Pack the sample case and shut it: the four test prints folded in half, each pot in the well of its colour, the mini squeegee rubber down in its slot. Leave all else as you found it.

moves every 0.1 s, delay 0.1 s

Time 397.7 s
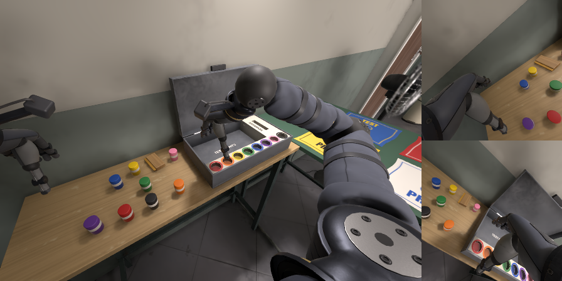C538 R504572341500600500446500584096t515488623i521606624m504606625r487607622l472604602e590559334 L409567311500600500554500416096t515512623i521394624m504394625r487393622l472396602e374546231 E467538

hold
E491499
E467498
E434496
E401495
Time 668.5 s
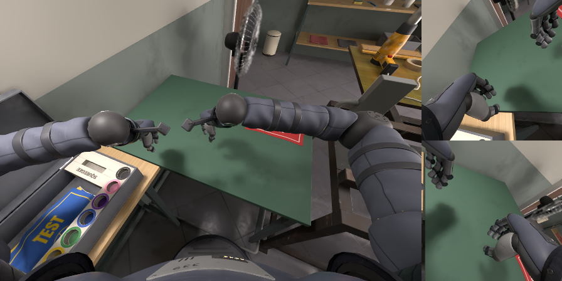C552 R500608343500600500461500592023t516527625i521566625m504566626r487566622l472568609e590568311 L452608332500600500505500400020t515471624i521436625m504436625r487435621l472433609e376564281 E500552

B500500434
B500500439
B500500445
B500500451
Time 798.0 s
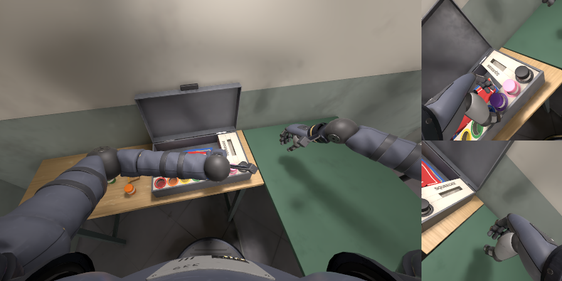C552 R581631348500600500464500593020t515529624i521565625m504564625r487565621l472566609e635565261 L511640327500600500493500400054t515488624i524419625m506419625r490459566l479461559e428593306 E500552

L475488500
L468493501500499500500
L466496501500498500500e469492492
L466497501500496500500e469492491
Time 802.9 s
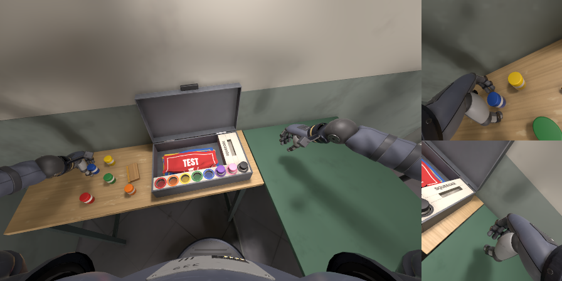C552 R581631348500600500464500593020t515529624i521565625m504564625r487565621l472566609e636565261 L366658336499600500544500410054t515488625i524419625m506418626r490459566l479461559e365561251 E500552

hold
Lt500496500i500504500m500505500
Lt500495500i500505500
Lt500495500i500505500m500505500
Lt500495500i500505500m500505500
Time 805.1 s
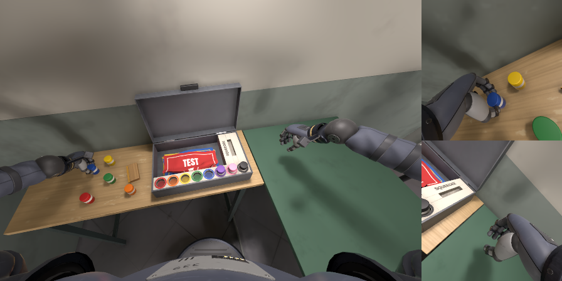C552 R581631348500600500464500593020t515529624i521565625m504564625r487565621l472566609e636565261 L366658336500600500544500410028t515476624i524432626m506434625r490460560l479460554e365561251 E500552

L500490500r500499497l500499498
L500484499
L501479499
L505473499
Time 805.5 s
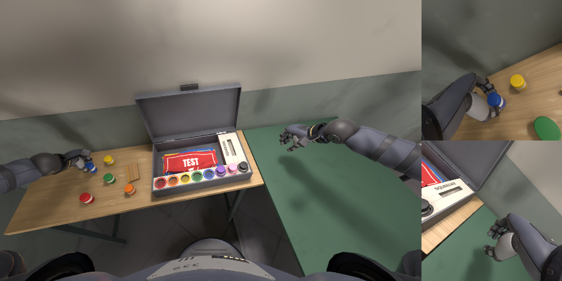C552 R581631348500600500464500593020t515529624i521565625m504564625r487565621l472566609e636565261 L366652336499600500544500410028t516476624i524432626m506434625r490459557l478459552e364558248 E500552

L510471498r500499499l500499499
L519474496500502500500
L527479494500503500500
L533483493500504499500t501490498i499506498r500499499
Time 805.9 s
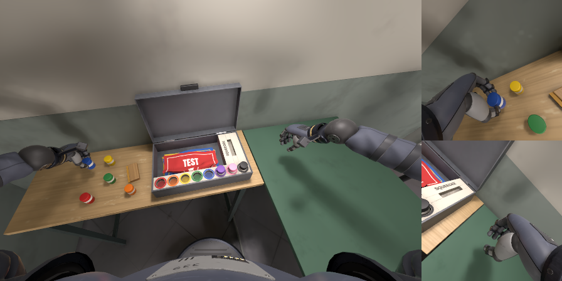C552 R581631348500600500464500593020t515529624i521565625m504564625r487565621l472566609e636565261 L372642335499600500542501409028t516476624i524432626m506434625r490458557l478458551e363555244 E500552

L537485492500504499500t501489497i499507498m500505498
L539486491500504500500t501487497
L542487492499504500500t501489498
L545490493499503500500t501488498
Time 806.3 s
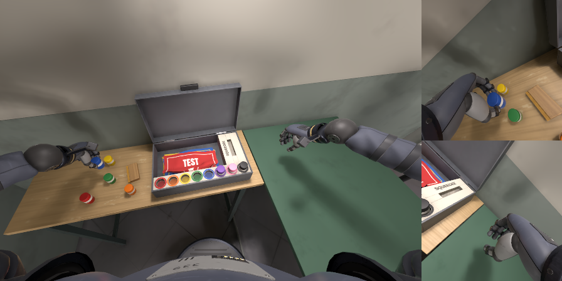C552 R581631348500600500464500593020t515529624i521565625m504564625r487565621l472566609e636565262 L390634331499600500536500407027t516476624i524432625m506434625r490457556l478458551e363553243 E500552

L548492494500503500500
L549495495500505500500t501487497
L550497496500507499500
L551498496500507499500t501489498
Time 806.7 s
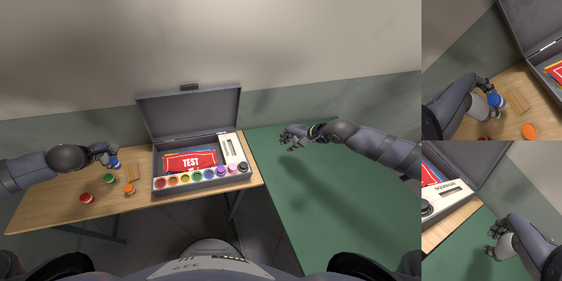C552 R581631348500600500464500593020t515529624i521565625m504564625r487565621l472566609e636565261 L408632329499600500531500405027t516475625i524432625m506434625r490457556l478458551e364556247 E500552

L552499496499507500500t501491498i499506499m500503499e507517530
L552499496499507500500e512519535
L552499497500506500500e515521537
L552500497500506500500e519522539
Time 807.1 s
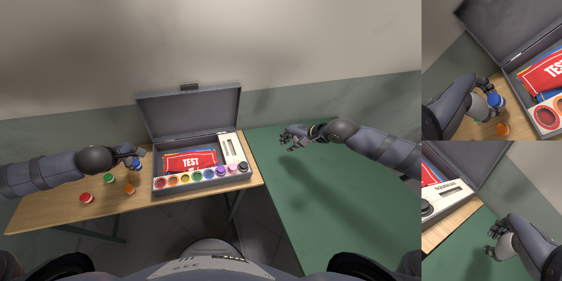C552 R581631348500600500464500593020t515529624i521565625m504564625r487565621l472566609e636565261 L434631327500600500520500402028t516476625i524432626m506434625r490457556l478458551e369566264 E500552

L552500497500506500500
L552500496500506500500
L553500496500506500500
L553501497500506499500
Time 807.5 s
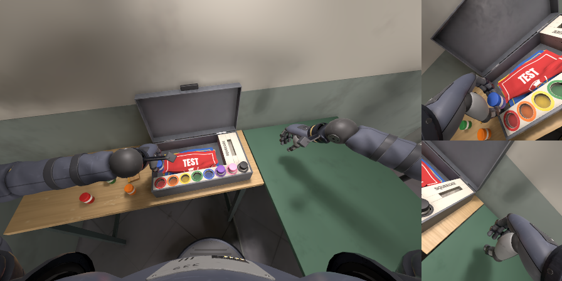C552 R581631348500600500464500593020t515529624i521565625m504564625r487565621l472566609e636565261 L453631325499600500512500401028t516476625i524432626m506434625r490457556l478458551e377574277 E500552

L553501497500506500500e539520537
L553501497500507500500e542517535
L553501497500508500500e544515532
L553504497500506500500e547516528
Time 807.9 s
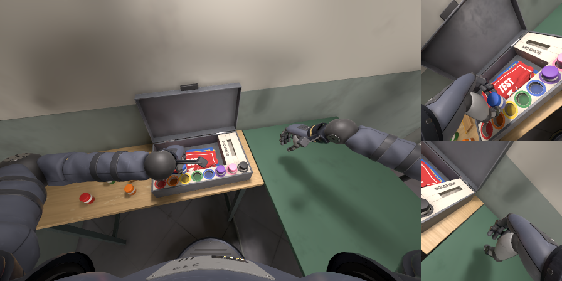C552 R581631348500600500464500593020t515529624i521565625m504564625r487565621l472566609e636565261 L479632324500600500501500400028t516476625i524432626m506434625r490457556l478458551e398585296 E500552

L550505499500503500500e548515523
L539510500e539513514
L527513502
L517511503
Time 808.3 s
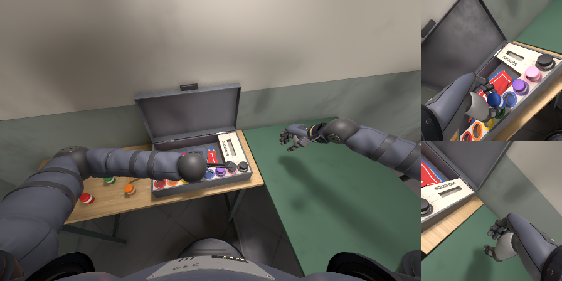C552 R581631348500600500464500593020t515529624i521565625m504564625r487565621l472566609e635565261 L496636324499600500498500400028t516476625i524432626m506434625r490457556l478458551e415591303 E500552

L510508502
L504504501
L501501500
hold
